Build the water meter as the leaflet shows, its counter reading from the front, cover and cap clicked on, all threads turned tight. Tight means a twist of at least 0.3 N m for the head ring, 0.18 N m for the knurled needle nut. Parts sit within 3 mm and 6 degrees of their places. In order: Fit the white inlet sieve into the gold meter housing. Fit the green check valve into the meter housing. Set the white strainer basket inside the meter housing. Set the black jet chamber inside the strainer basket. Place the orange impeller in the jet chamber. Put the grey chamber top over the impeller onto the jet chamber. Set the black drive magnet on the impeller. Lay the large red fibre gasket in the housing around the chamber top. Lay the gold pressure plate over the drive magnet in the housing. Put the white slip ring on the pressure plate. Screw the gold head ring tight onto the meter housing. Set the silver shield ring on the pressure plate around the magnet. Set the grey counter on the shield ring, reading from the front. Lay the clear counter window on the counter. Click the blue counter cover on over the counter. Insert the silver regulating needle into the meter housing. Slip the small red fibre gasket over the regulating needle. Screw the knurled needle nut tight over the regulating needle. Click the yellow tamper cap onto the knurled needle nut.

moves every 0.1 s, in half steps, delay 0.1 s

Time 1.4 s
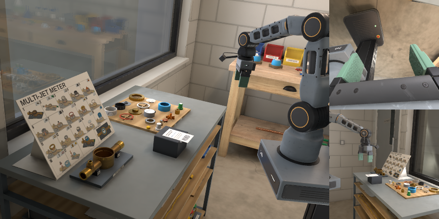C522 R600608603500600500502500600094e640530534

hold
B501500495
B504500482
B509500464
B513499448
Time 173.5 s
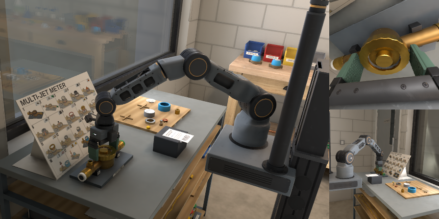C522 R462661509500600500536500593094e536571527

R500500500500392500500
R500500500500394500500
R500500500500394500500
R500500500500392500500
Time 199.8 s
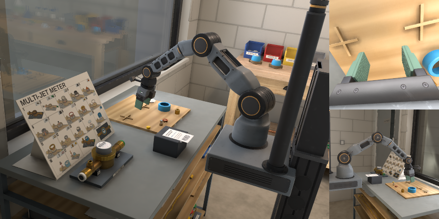C522 R489661641482597515547495588066e552566587

R521514607503516506500
R521512607502516508500
R521512607500516507500
R520512604500516507500
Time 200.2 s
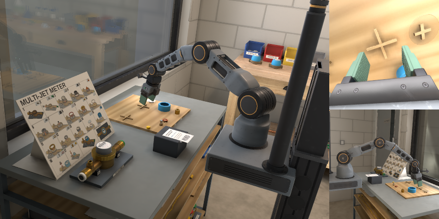C522 R495665666479596518558498581066e555578598

R519512594500514507500
R514508571501510505500
R508504546501508503500
R501502522
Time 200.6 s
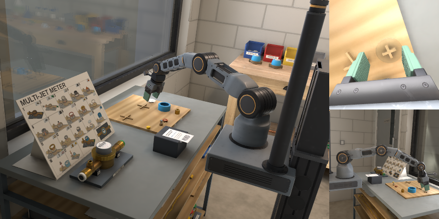C522 R497666679477595519564500577066e557591605

hold
R500500500502500501500
hold
hold
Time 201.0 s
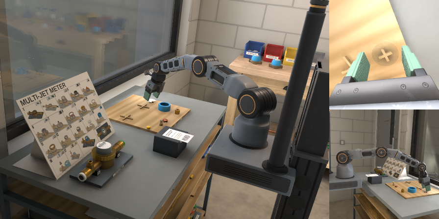C522 R497666680477595520564500576066e557592605

R493502505
R487508511
R488516509
R493518505
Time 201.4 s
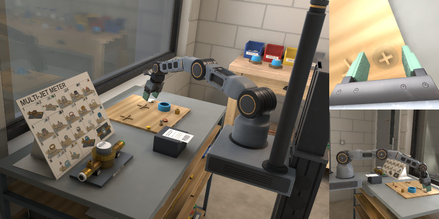C522 R496668682477595520564500576066e556598606

hold
hold
hold
R500500500500500500486
hold
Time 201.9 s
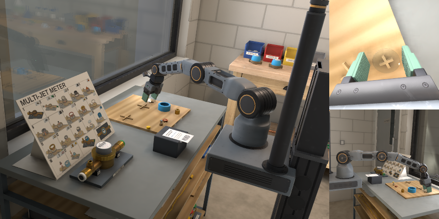C522 R495669682477595520564500576066e556600606

hold
hold
hold
hold
hold
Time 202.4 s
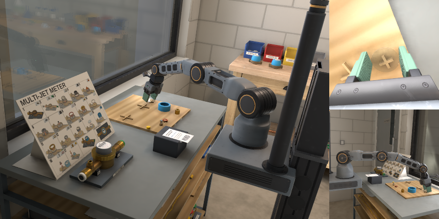C522 R495669682477595520564500576056e556600606

hold
R500492493
R495486481
R487484451
R484490421500498500500
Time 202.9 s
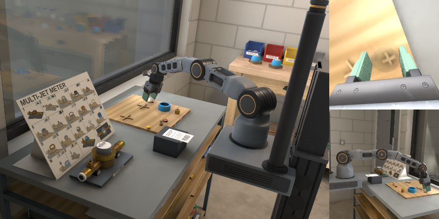C522 R494667677477595520564500576056e555592604

R482492404
R479494400
R479496397498498499500
R479496400
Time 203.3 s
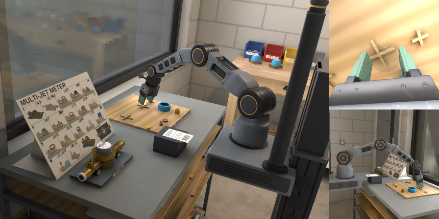C522 R489666656476595520563499577056e553575594

R482496408
R484500421
R489512447
R494522475500498500500
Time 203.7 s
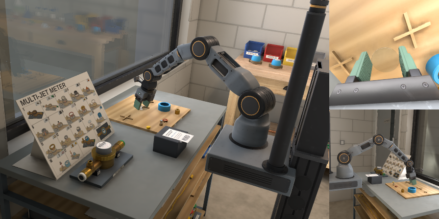C522 R486666640476595520563499578056e551568586

R500528493
R501526498
R500516500
hold
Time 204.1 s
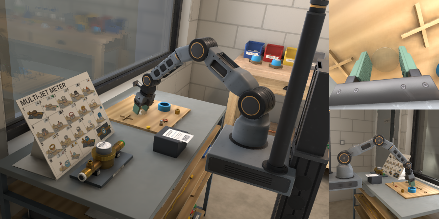C522 R486671639476595520562499578056e549570587

hold
hold
R500500500500500500510
R500500500500500500506
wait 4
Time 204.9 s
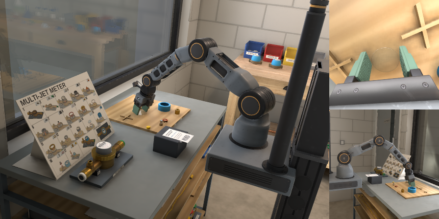C522 R486671639476595520562500578062e549570587

R500496500498500499500
R503490499498500496500
R505488496492500491504
R506492494485500482500
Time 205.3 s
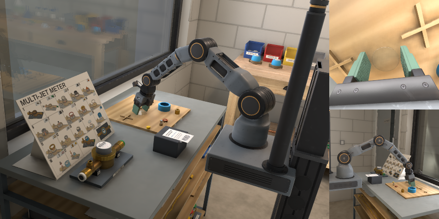C522 R486670639478596518562499578062e549570587

R508498493482500476500
R509498492480500475500
R509498492483500478500
R507498495487500483500
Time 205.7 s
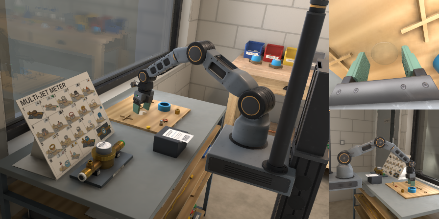C522 R488669637495600505562500578066e547576589

R504500498492500491500
hold
hold
R499504502
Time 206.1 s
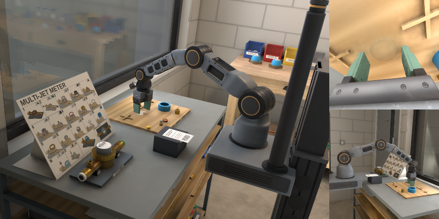C522 R488669637500600500562500578066e546578589

R496510502
R496514502
R497514501
R499508502
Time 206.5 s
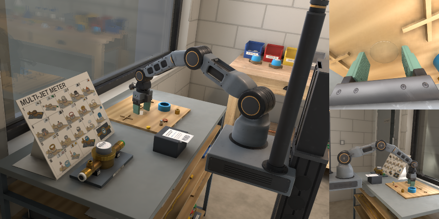C522 R488671637501600500562500578066e546581590

hold
R500500500
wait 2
R500504500
R500508500
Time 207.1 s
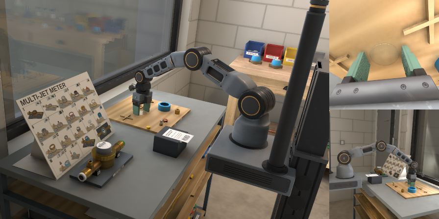C522 R488672637500600500562500578066e546581590

hold
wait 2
R500502500500500500487
hold
hold
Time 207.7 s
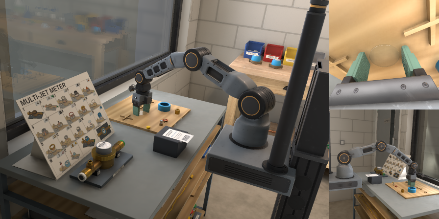C522 R488673637500600500563500578066e545581590

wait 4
R500502500500500500496
hold
hold
R499486495
R498474483500498500500
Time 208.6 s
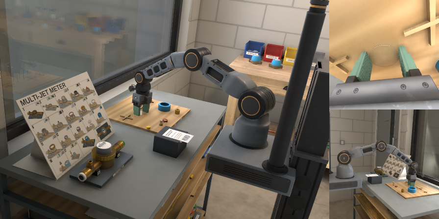C522 R488673637500600500562500578056e546581590

R490470450500490500500
R484476417500482500500
R479478397500480500500
R479480393500478500500
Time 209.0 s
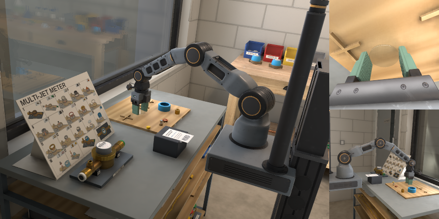C522 R485667624500600500555499583056e545571581

R479480393498478499500
R480480391498478499500
R480480391500480500500
R479480393500480500500
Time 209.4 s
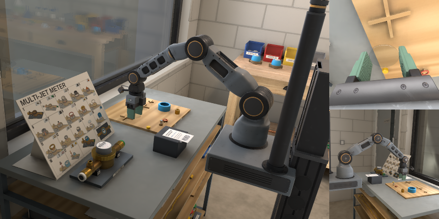C522 R480662598500600501540499592056e544563570

R479480393498478499500
R479480393498478499500
R479480393500478500500
R477480392500478500500
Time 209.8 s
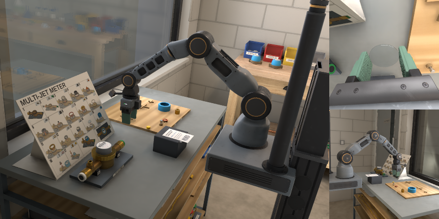C522 R476658578501600501527499596056e543559558

R479480393498478499500
R478480395497480501500
R479480393499480502500
R479480393500478500500
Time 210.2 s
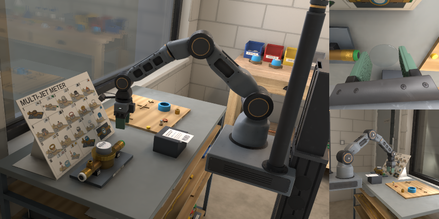C522 R471654555500600500511500599056e542558547

R479480393500478500500
R479480393498478499500
R479480393498478499500
R479480393500478500500
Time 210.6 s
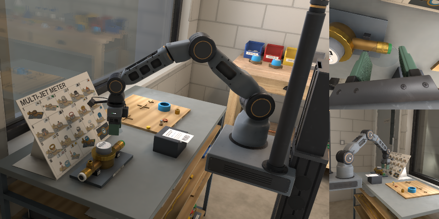C522 R466650532501600500495500600056e541560537

R480484396499480502500
R482488404499480502500
R487506435500484500500
R493522468500488500500
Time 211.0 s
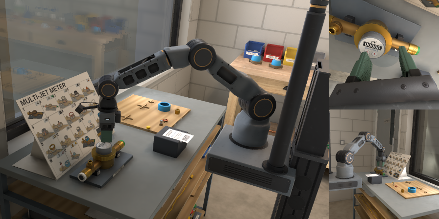C522 R462647511500600501480499598056e539566528

R498520492
hold
hold
hold
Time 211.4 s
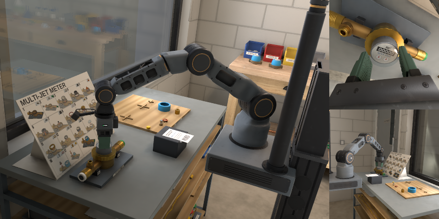C522 R462650509500600501476499597056e538567527

R499504502
R500510500
R500512500
hold
hold
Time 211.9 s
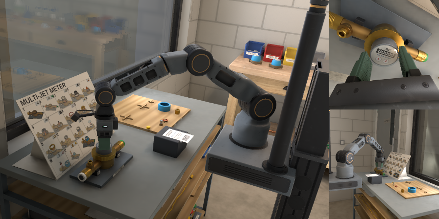C522 R461652509500600501476499597056e537568527

R500502500500500500510
R500502500500498500506
hold
R500502500500500500500
hold
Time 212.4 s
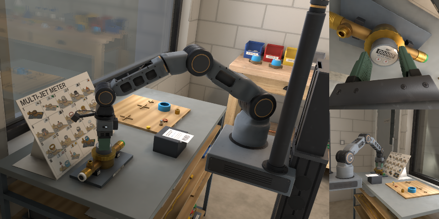C522 R462652509500600501476500597063e537568527

hold
R502494501
R501480503
R505470512
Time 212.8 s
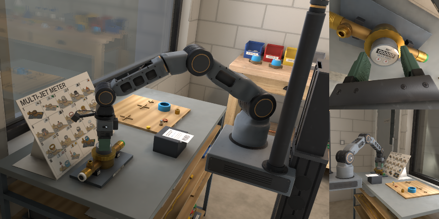C522 R462650509500600501476500597062e538567527

R517476547
R532490581500500500515
R540502602
R541508605
